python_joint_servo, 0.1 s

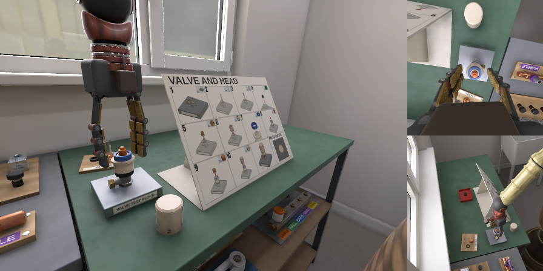R joints 21 22 32 92 0 34 169, 553 -201 885, -1 0 -100, 17 98 0, 66. Torso joints 249. Base. Camera 241 48 1046, 42 -85 -31, -89 -45 4
arm.servo_j([0.370, 0.385, 0.565, 1.597, 0.005, 0.596, 2.943])
arm.gripper.move(0.066)
torso.move(0.249)
base.move(0.000, 0.000, 0.000)

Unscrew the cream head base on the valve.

arm.servo_j([0.370, 0.396, 0.570, 1.592, 0.005, 0.585, 2.942])
arm.gripper.move(0.035)
